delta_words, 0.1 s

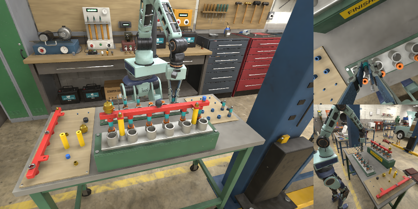R 103 446 773, 0 100 -1, -100 0 -7, 15. Base. Camera 567, 1 54 84, 100 -3 0

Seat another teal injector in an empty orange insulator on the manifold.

R left 49 up 2 away 21 ccw 4 close 15 B500500500
